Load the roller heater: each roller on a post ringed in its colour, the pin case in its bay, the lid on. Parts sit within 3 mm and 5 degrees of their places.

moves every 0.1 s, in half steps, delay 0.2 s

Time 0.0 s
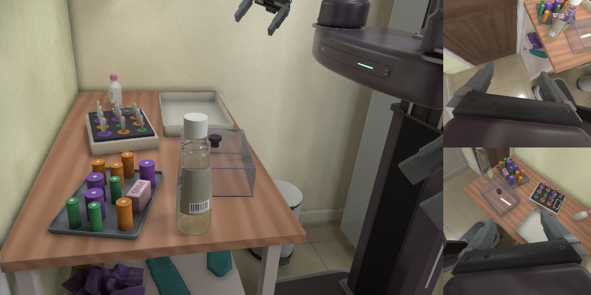C525 R526530510450567445416477549094e566427519 L558550335432573510525510596094e599442351

hold
R500504500 L500504500
R500514500e500516500 L500514500e500516500
R501528502e501530497 L500528500e501530502
R501542502e500542500 L501540502e500540500
R500552500e495548510 L501550502e500548494
R498550501e494546508 L500550500e500548494
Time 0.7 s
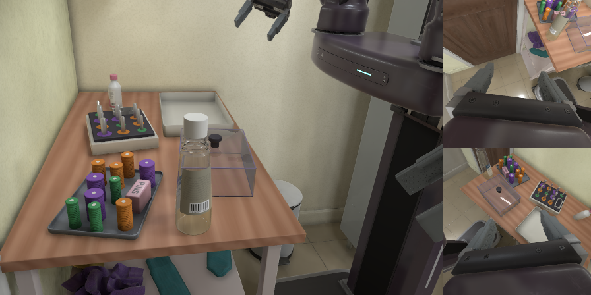C525 R526536510450567445416477549094e565433519 L558556335432573510525510596094e599448350

R498542501e500542500 L498542501e500544500
R500540500e501542497 L500540500e501542502
R501542502e500544500 L500542500e500544500
R501542502e500544500 L500542500e500544500
R500540500e501542497 L500540500e501540502
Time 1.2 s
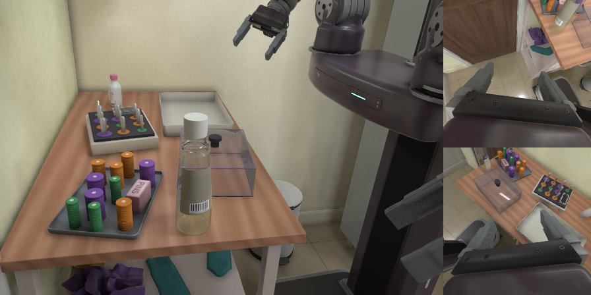C525 R526549510450567445416477549094e565445521 L558569335432573510525510596094e599460350

R500540500e501542497 L501540502e501540502
R500538500e501540497 L501538502e501538502
R500530500e505534490 L500528500e501532508
R500516500e504522488 L500514500e501518508
R501504502
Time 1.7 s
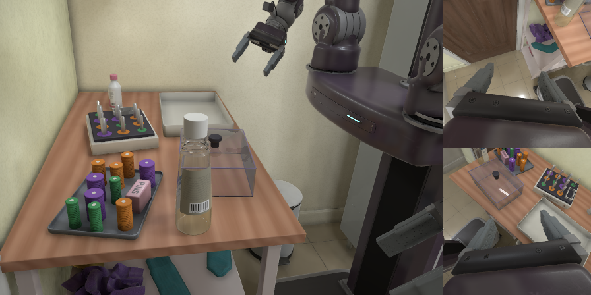C525 R526559510450567445416477549094e565456519 L558579335432573510525510596094e599471350

hold
hold
hold
R497500499500500500460
R485504486499500498460
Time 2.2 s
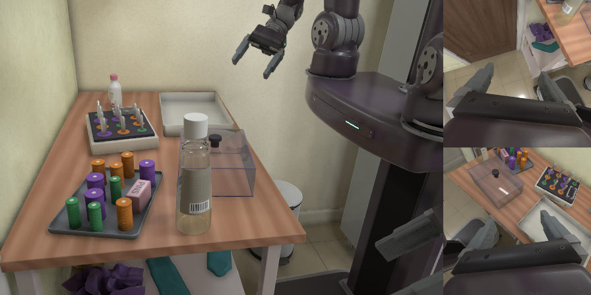C525 R526560510450567445416477549094e566457519 L558580335432573510525510596094e599472351

R467508473499502496460e480504484
R446512460501502496487e469506477
R428514447501502496500e458508472 Le500502500
R423516438500504494500
R422518434498504494500
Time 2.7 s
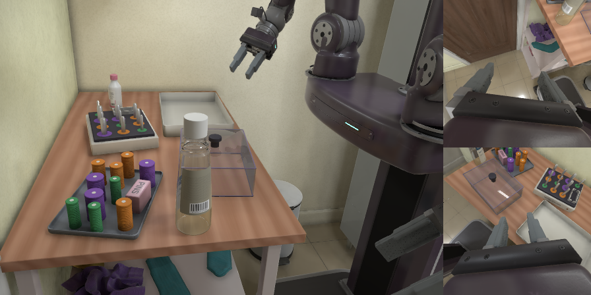C525 R515563502453569446415481549042e559458514 L558580335432573510525510596094e599472351

R422518434498504494500
R422518434498504494500
R424518434498504494500
R426518433498504494500
R429518430498504494500
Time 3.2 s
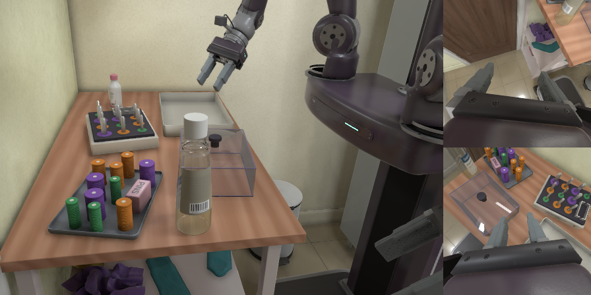C525 R493569484456573447415487552042e544462506 L558580335432573510525510596094e599472351

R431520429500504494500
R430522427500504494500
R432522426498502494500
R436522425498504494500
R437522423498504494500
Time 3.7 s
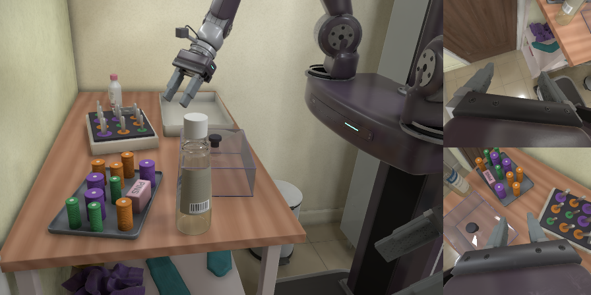C525 R474575464460576448416493554042e529469494 L558580335432573510525510596094e599472351

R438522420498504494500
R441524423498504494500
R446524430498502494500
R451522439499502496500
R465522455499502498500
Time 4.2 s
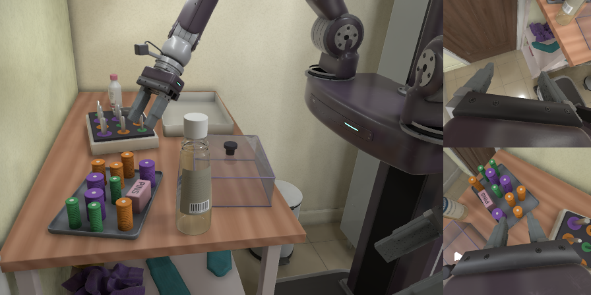C525 R458583443464578449417499556042e518480481 L558580335432573510525510596094e599472351

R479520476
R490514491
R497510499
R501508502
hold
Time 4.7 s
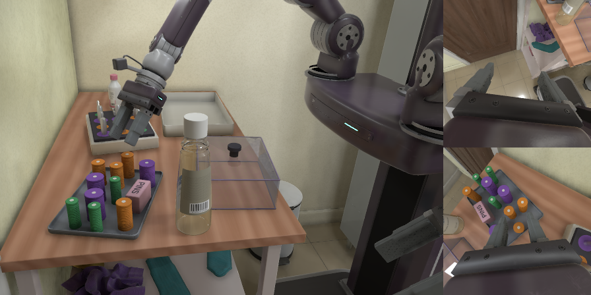C525 R452588437464578449418500557042e514486476 L558580335432573510525510596094e600472351

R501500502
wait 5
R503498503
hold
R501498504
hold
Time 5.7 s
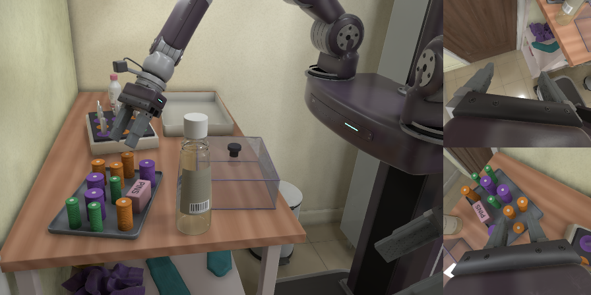C525 R452589437464578449418500557042e514487476 L558580335432573510525510596094e600472351

hold
R505512502
R508526506
R506534506
R504538505
R501534504
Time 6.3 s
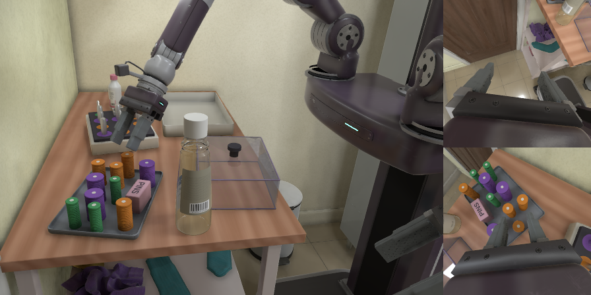C525 R453592437464578449418500557042e512490476 L558580335432573510525510596094e600472351

R501524502
R501512502
hold
hold
R503498501500500500481
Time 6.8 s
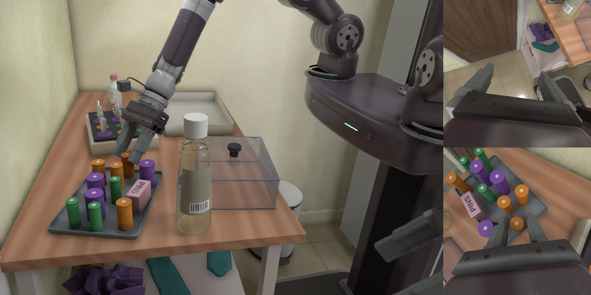C525 R453599438464578449418500557042e510495476 L558580335432573510525510596094e600472351

hold
hold
hold
R501494502
R501478502
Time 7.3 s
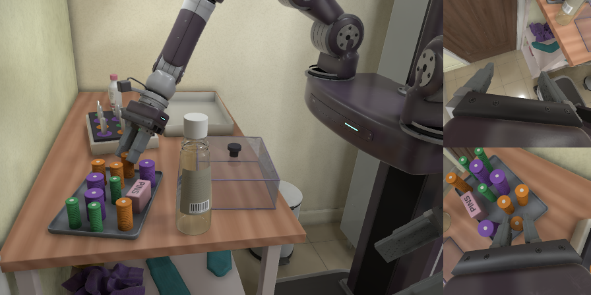C525 R453599438464578449418500557027e510495476 L558580335432573510525510596094e600472351

R501454502
R501424504500504500500
R503406509500508500500
R498404530499516498500
R493416558499524498500
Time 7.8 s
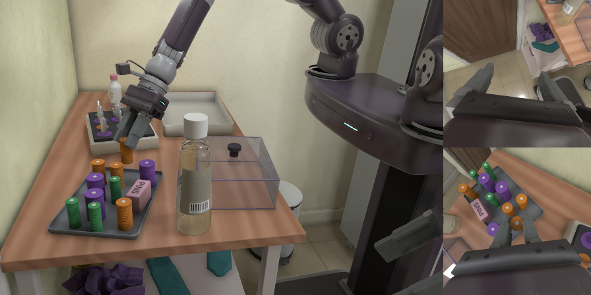C525 R453585438462578450420500560027e516483477 L558580335432573510525510596094e600472351

R487446583500528500500
R483472603500530500500
R482488612500530500500
R483494614500530500500 L501498502
R483498614500532500500
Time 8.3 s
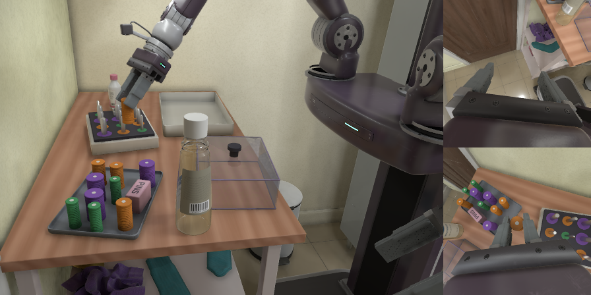C525 R449572461451578460437500578027e523473488 L558580335432573510525510596094e599472351

R483498614500532500500
R485496613502532499500
R484496612502530499500
R484498605500528500500
R487500596501526502500
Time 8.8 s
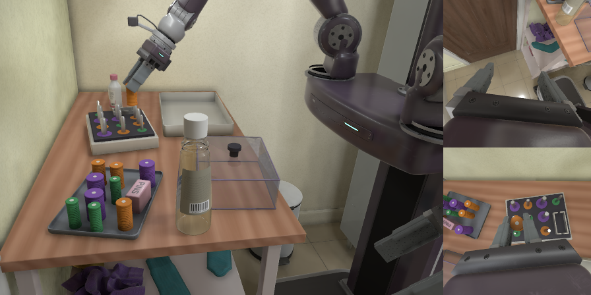C525 R445571490443578476461501592027e524473499 L558580335432573510525510596094e599472351

R493506570503518501500
R496512542
R497512520500502500500
R498510507
R501506502
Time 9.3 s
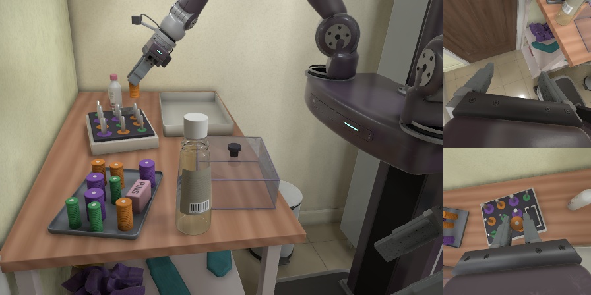C525 R442573506440578483474500596027e522475505 L558580335432573510525510596094e599472351

R503504501
hold
hold
hold
hold
R502498499
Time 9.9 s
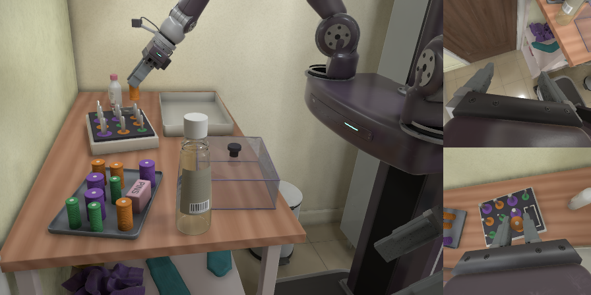C525 R442575507440578483474500596027e522476506 L558580335432573510525510596094e599472351

R504498499
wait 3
R503498497
R504500494
R502504495
R502508499
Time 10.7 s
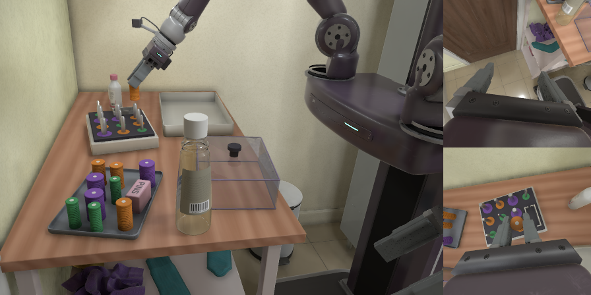C525 R443575506440578483474500597027e522476505 L558580335432573510525510596094e599472351

R501514502
R501520502
R501530502
R503540501
R502540499e480526503
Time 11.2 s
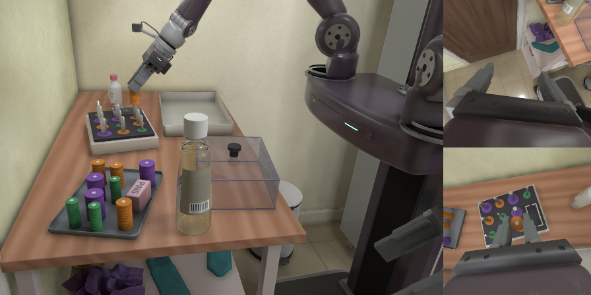C525 R443579505440578483474500596027e520480505 L558580335432573510525510596094e599472351

R503534501
R503526501
R503518501
R502506499
hold
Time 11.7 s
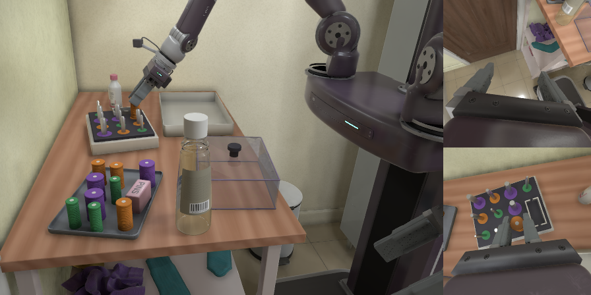C525 R443589505440578483474500596027e516485506 L558580335432573510525510596094e599472350

hold
R503502501499500498510
R502496499
R500472500
R504452494
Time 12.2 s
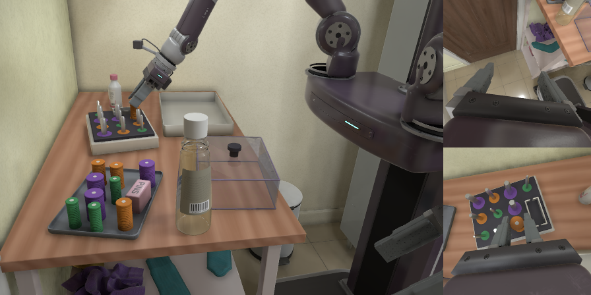C525 R443589505440578484474500596037e516485506 L558580335432573510525510596094e599472351

R513442466499490503500
R524446430499482503510
R529464407500478500500
R532486393500476500500
R535498388498474501500
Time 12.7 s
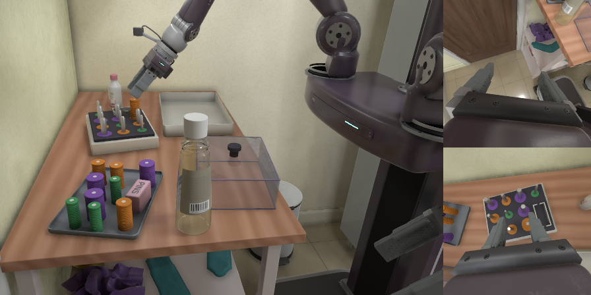C525 R446577495440577478466500594047e522475500 L558580335432573510525510596094e599472351

R537500387498474501500
R537500387498474501500
R537498389498474501500
R537498387498474501500
R537500389498476501500
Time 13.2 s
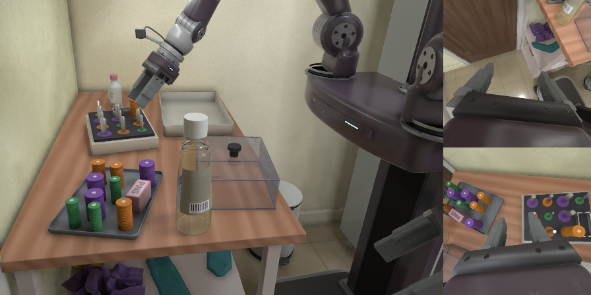C525 R455576465447577465445500584047e526474487 L558580335432573510525510596094e599471351

R536502390498476501500
R537508394498474501500
R532528410498476501500
R522548431498480501500
R514552461498486501500e474538475
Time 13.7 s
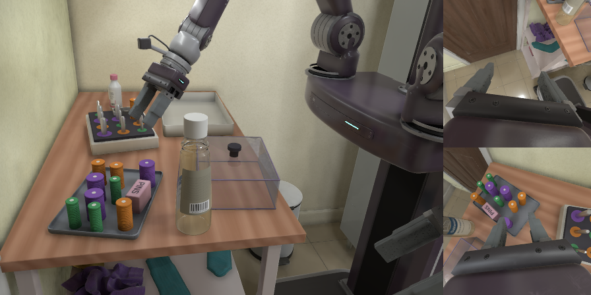C525 R464578436455577454428499569047e527477474 L558580335432573510525510596094e599471351

R508542487498492501500e476530487
R504528499
R503516501
R501508502
hold
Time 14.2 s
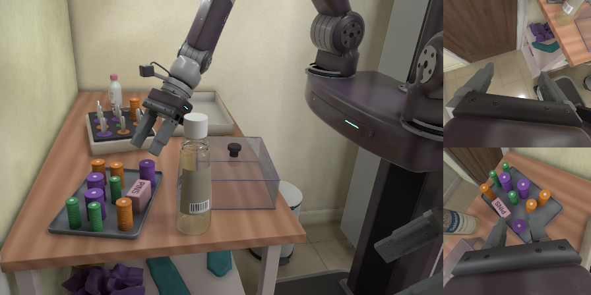C525 R466589428459576450422500563047e522484470 L558580335432573510525510596094e599471350

hold
hold
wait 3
R501500504
hold
R501498504
